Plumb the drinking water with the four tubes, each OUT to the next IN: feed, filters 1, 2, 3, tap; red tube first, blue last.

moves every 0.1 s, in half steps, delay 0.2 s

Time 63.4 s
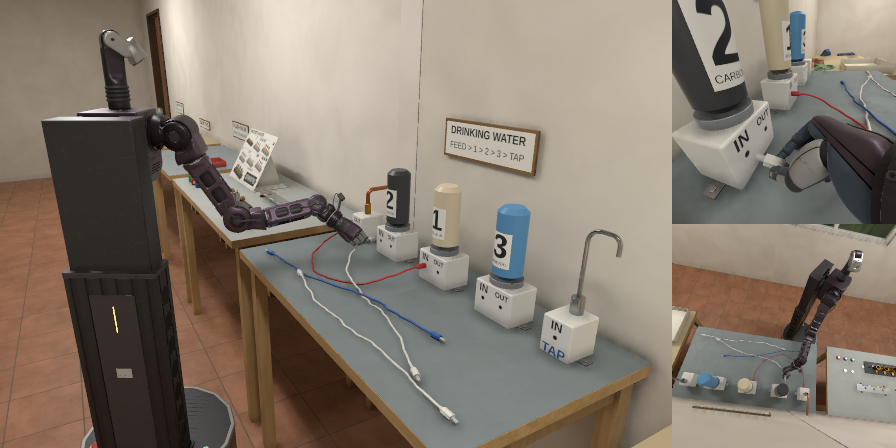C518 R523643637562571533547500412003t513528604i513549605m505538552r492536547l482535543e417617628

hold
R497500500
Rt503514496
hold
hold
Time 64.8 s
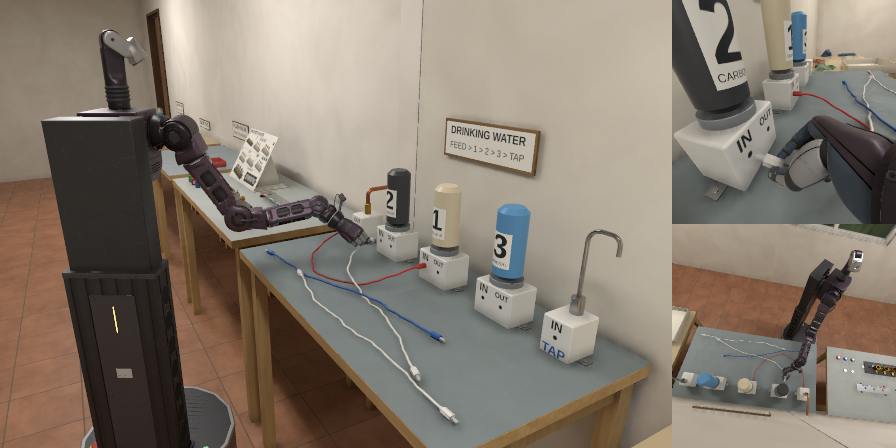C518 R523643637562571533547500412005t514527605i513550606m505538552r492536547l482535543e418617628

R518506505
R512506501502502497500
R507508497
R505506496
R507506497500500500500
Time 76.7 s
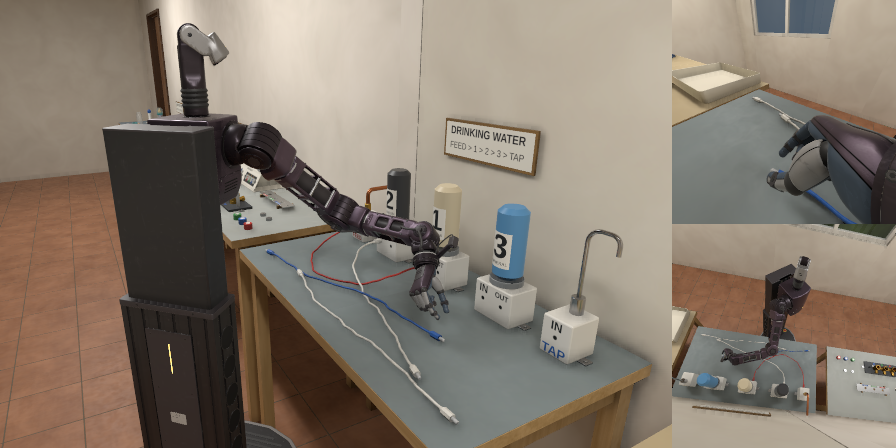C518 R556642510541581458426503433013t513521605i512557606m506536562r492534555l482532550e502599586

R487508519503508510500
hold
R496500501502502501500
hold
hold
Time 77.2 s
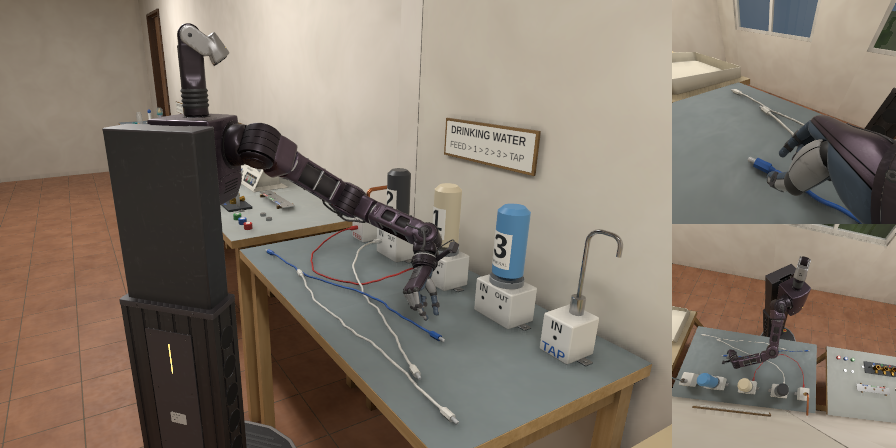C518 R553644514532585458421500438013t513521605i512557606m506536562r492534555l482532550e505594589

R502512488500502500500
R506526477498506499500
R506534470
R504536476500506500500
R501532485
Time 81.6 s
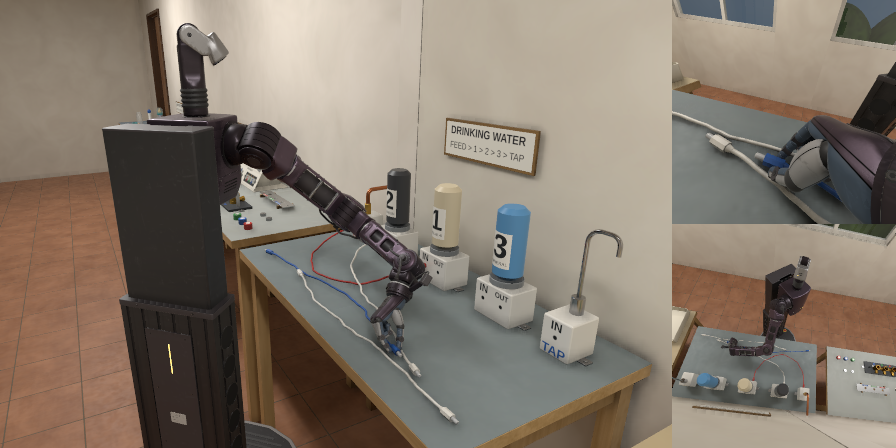C518 R529654494520585451407500463004t514527604i513550605m506538553r492536547l482535543e504600578

Rt501519493i500481491r500500501
Rt501508497i493492496m500499504r500498502l500500501
Rt502498500i499503499m499498507r500498505l500499504
Rt501494501i500507500m499499505r500499507l501498504
Rt500494501i499507500l500499503
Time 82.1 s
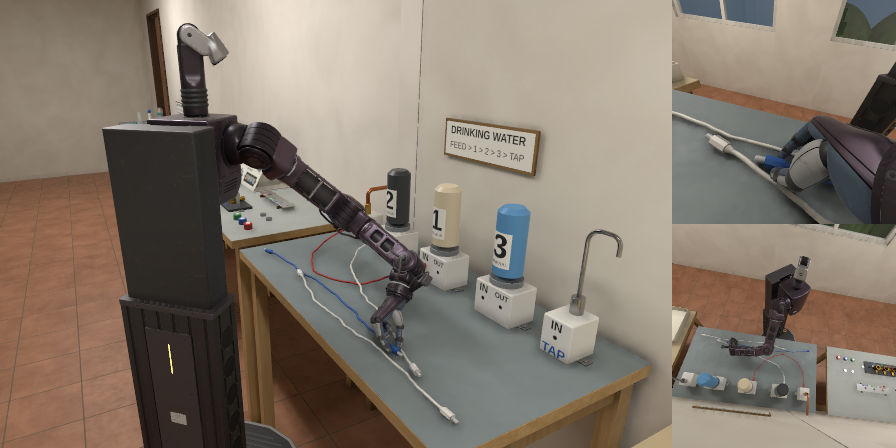C518 R529654494520585451407500463004t512527604i513551605m506537555r492535548l482535543e504600578

Rt500494500i499505500m500500502
Rt500495500i499501500m500500503r500500502l500500501
Rm500500502l500500501
R500490500m500500502l500500501
R500474500l500500501
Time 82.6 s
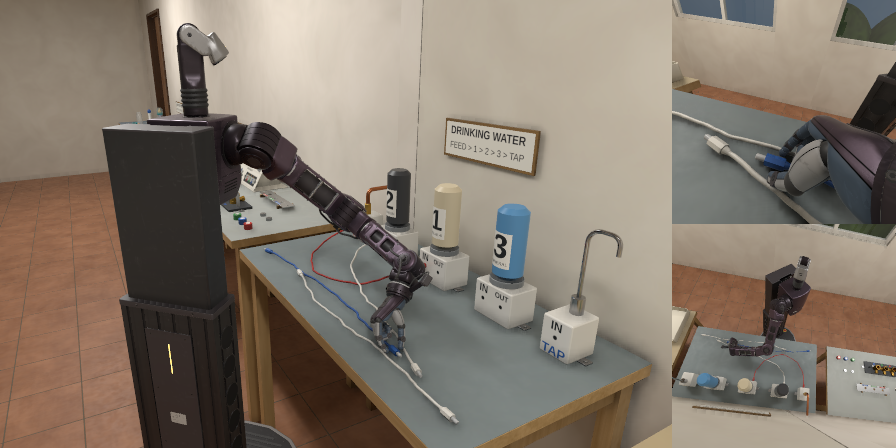C518 R529654494520585451407500463014t513520604i513558605m505536561r492534555l482534548e504600578

R508458490500504500500t500501500m500501501l501499502
R520454473500508500500t500502500
R535460455500510500500
R541474444500512500500
R540484448500512500500
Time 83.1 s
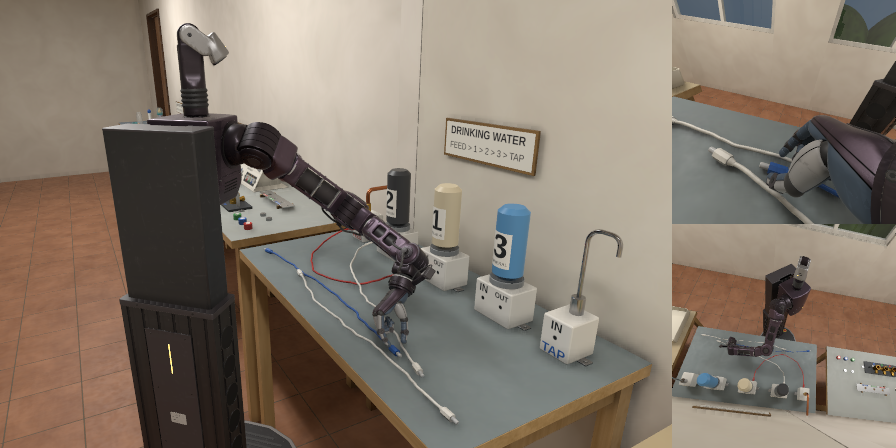C518 R531647491518585450406500466014t513520604i512558605m505537562r492534555l482533550e508597574

R531490460501510498500
R519492475501508498500
R508494488
hold
hold
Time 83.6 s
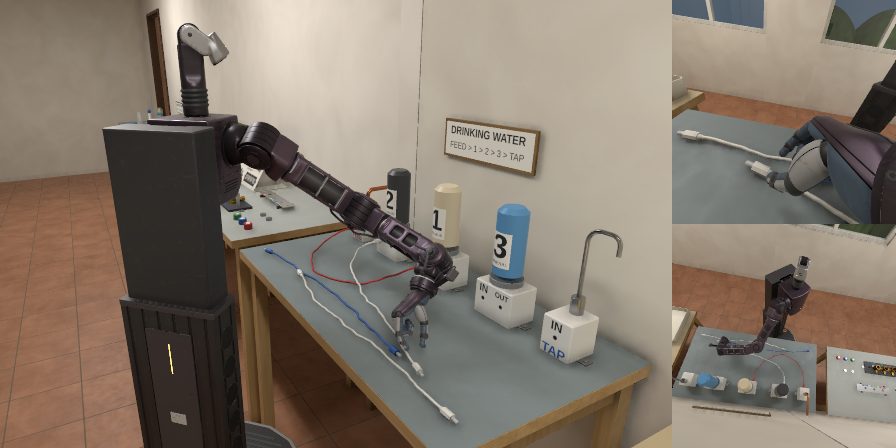C518 R539644481514585449404500473013t513521604i512557605m505537562r492534556l482533550e513594561

hold
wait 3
R499514491
R498528480497502501500
R499538478
R500536483
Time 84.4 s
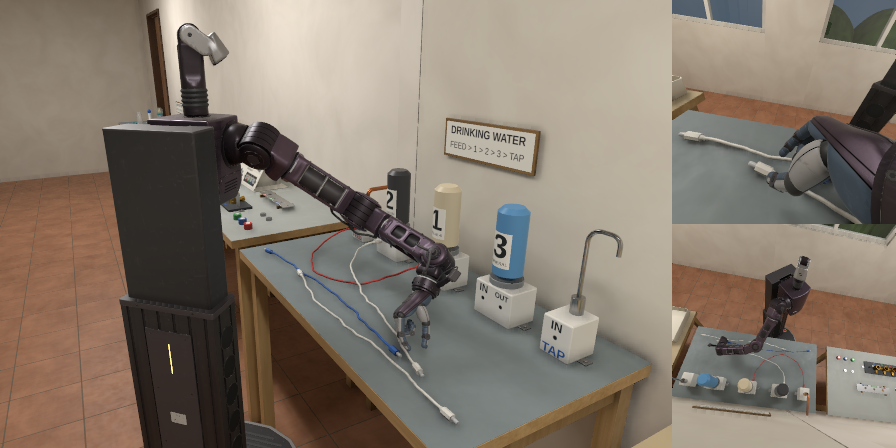C518 R539646480514585449404500474013t513521604i512557605m505537562r492534556l482533550e512595557

R499532491
R497526497
R497516501e500498483
Re503494491
hold
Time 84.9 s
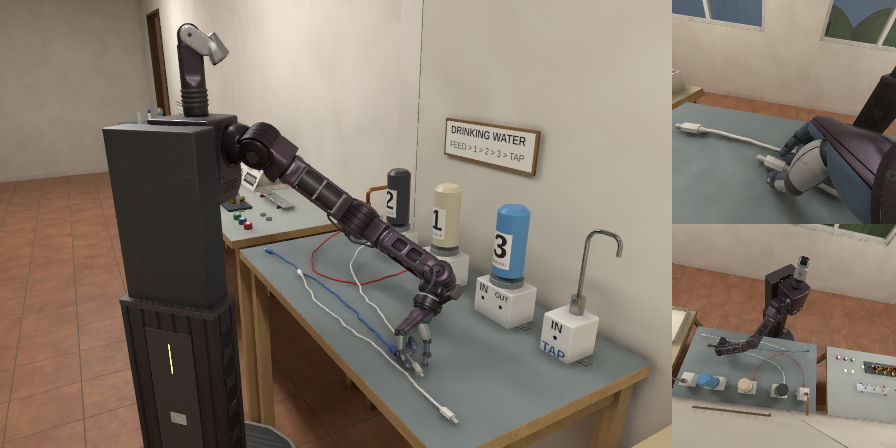C518 R539654476513584448403499474013t513521604i512557605m505537562r492534556l482533550e510596551

hold
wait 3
R497500503t500505500i501495500
R497502503
Ri500495500
R499502502t499505500i500495500
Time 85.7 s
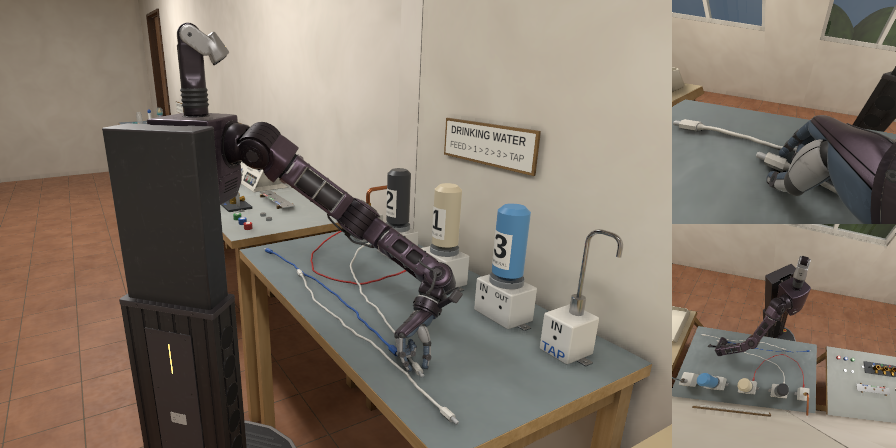C518 R539654476513585448403500474010t513523605i513555605m505537562r492534556l482533550e511596551

Ri500495500
Rt499503500
Rt500511496i502488496m500500499r500500499l500500499
Rt501521491i504479490m500500497r500500497l500500498
Rt503529486i506472485
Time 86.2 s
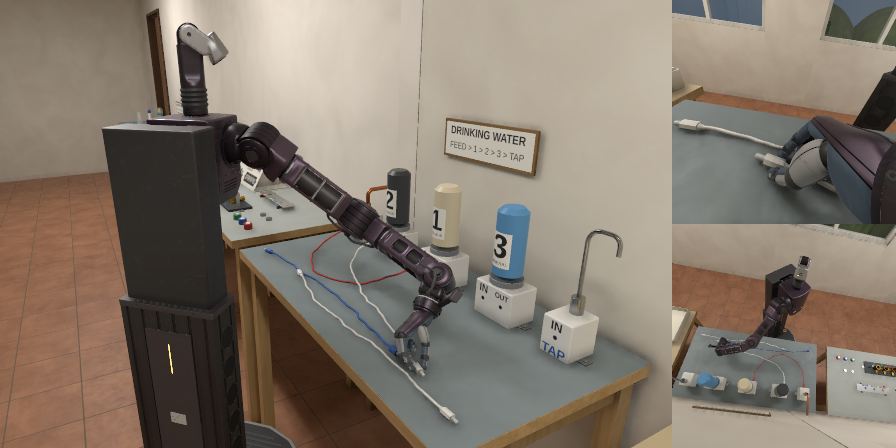C518 R539654476513584448403500474005t514526605i513551606m505537562r492534556l482533550e511596550

R497498501i505474486m500500497l501500498
R496480501t502529486i505474486m500500497r500500498l501501498
R497456503r500500498
R497432508500498500500t501521492i503480491m500500497r500500498l500500498
R498424516501494498500t501513496i502487495r500500498l500500498
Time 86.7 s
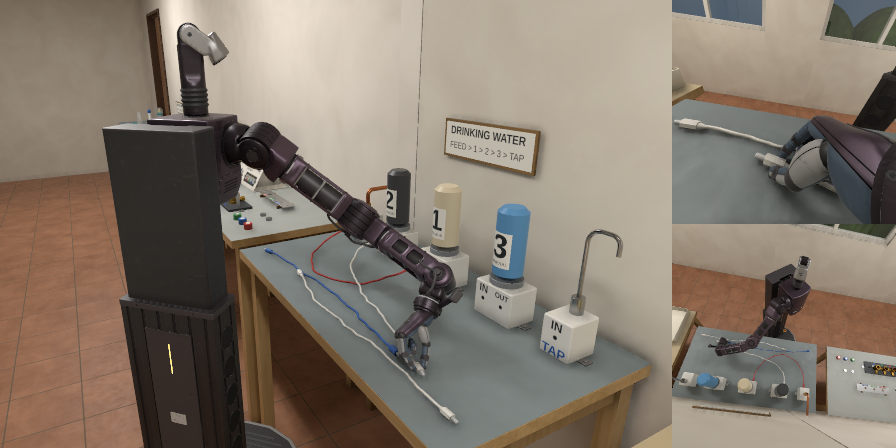C518 R539652476513585448403500474003t513528604i514550605m505537557r492534552l483533546e512595552

R499442538503482497500t502515495i501486494m500500498r500500498
R500466559504470495500t503518494i501483493m500500498r500500498l500501498e498492597
R502486573505462493500t504521492i503480492m500500498r500501498
R502492577505460493500t503524490i504478490m500501498
R503496575505458493500t503526488i505475488l500501499
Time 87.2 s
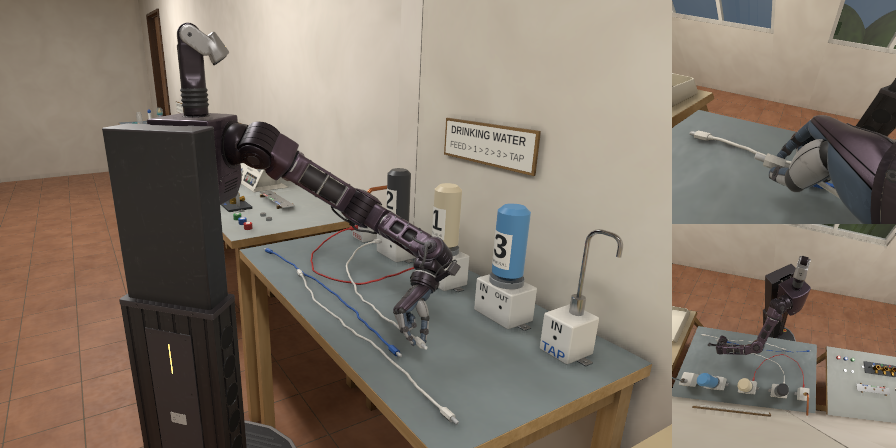C518 R540640486524585454409504459004t513527604i513550605m505537554r492534549l482534544e512592572

R504498573506458494500t502519493i503482493r500501499
R502498571507458492500t501513495i502487495
R502496571505458493500t501513496
R501496568505458493500r499501499
R501498568506458494500
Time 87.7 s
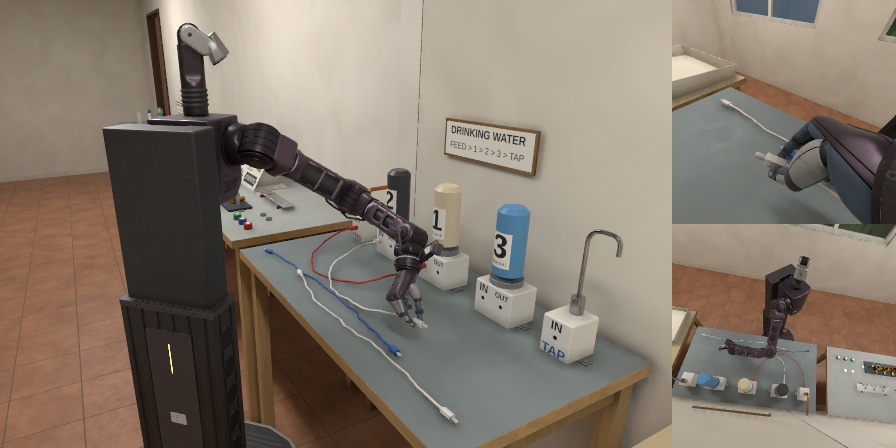C518 R542640502541585468426511434004t514527604i513550605m505538553r492535547l482535543e505591592

R502498566507458492500
R504498565507458492500
R504498565507458492500
R504498565506458494500
R504498565505458493500
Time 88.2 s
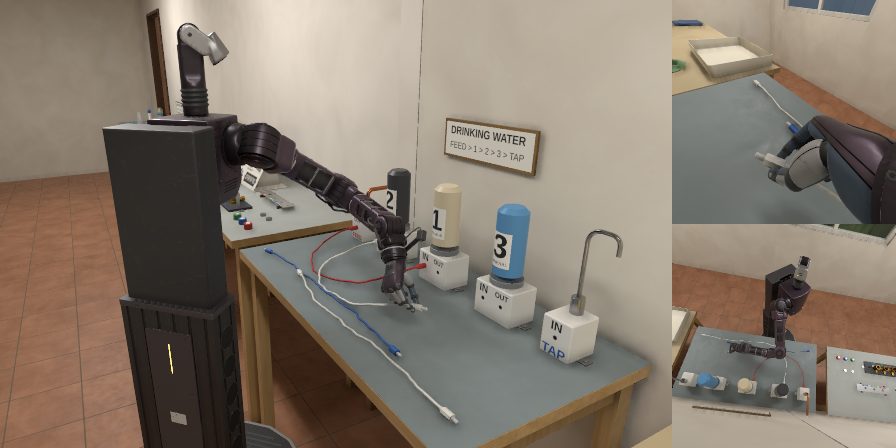C518 R543639518554583488453518413005t513527605i513550605m505538553r491536547l482535543e496591604

R504498565505456491500
R504498567507456492500
R504498567507458492500
R506498568506458494500t502515495
R506498568506458494500
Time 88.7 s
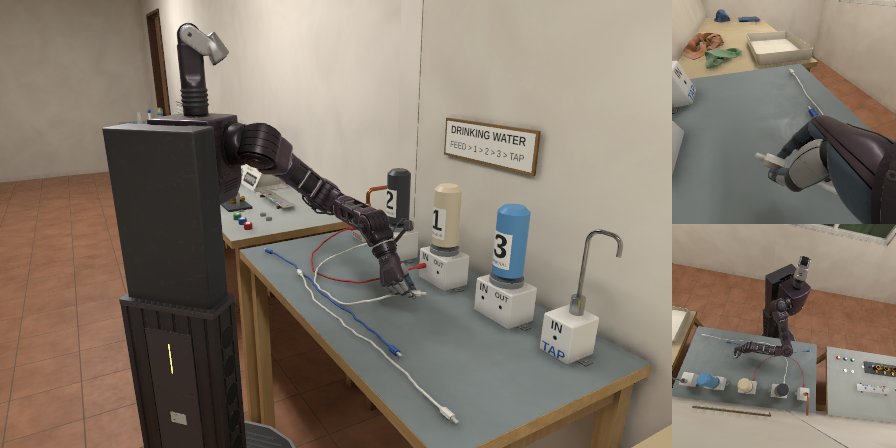C518 R545639534559580512487524404005t513527605i513550605m505538553r491536547l482535543e483597609

R507498570507458492500
R507498570507458492500
R507498570507458492500
R509500571507460492500t503517494i503485494e476510502
R518504568507466492500t502515495i502487495e490496509
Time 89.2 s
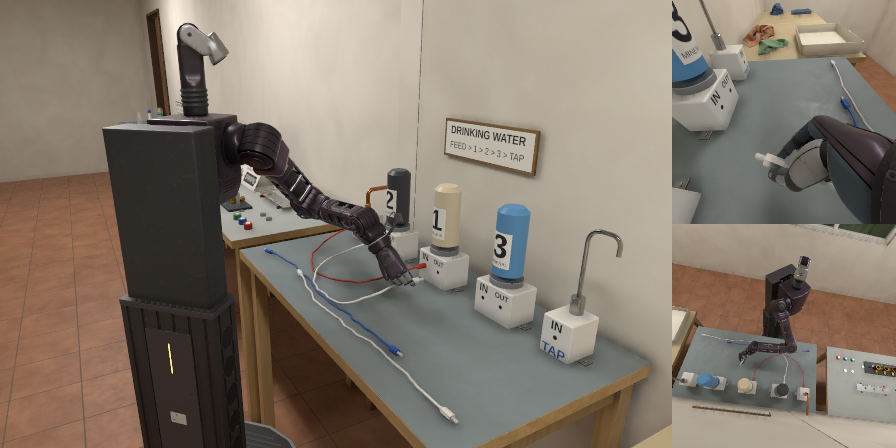C518 R547638552555576536521529407005t513527604i513550605m505538553r491536547l482535543e473602610

R527510561507476492500e499492508
R533516550505484491500e503496503
R537518539505492491500e505500498
R536518530505496491500
R532516522505500493500
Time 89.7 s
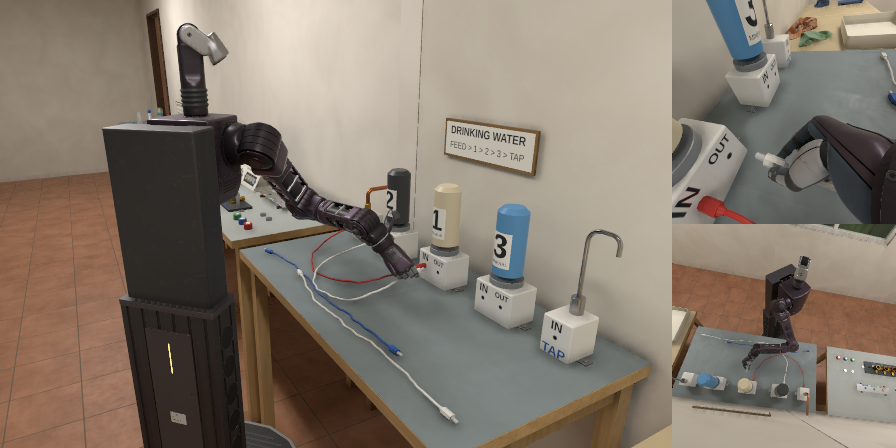C518 R552640566550570551543531415004t514527604i513550605m505538553r491536547l482535543e471601611

R519512513
hold
hold
R498498499
hold
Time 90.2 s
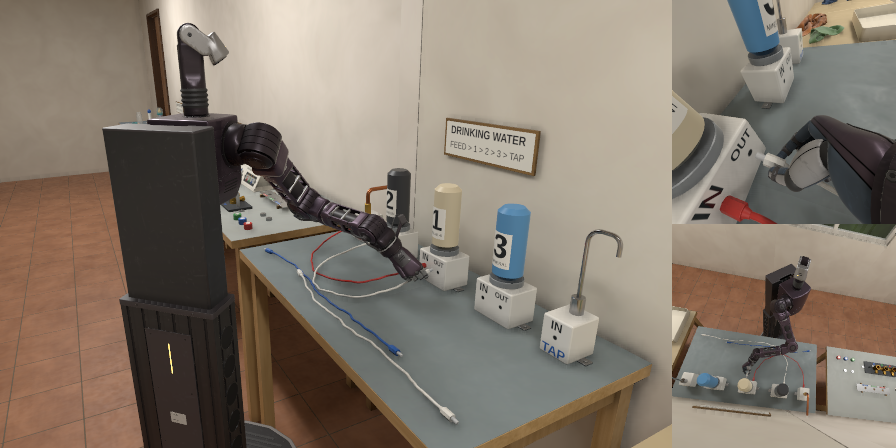C518 R558643570552567552544531416004t514527604i513550605m505538553r491536547l482535543e473601610

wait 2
R509500503
R519504507501500498500
R521506507
R513508505
R506508500
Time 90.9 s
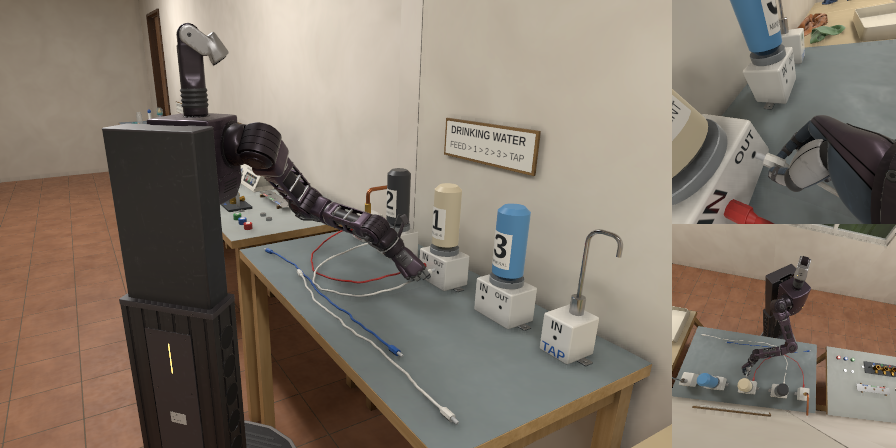C518 R561644571553567553544531416004t514527604i513550605m505538553r491536547l482535543e474601610

R503510499
R503510499
R504508499
hold
R502498501
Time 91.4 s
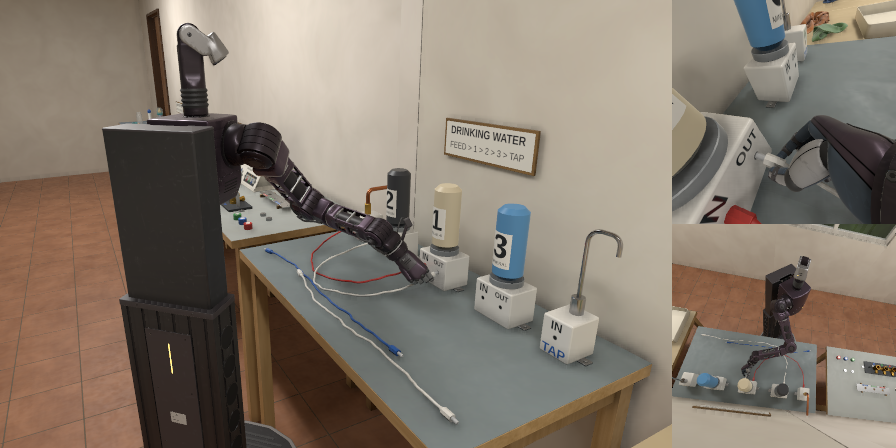C518 R563646571553567553544531416004t514527604i513550605m505538553r491536547l482535543e475602609

hold
hold
hold
R502494501494496511500
R504488501488492523500t504514496i502488496
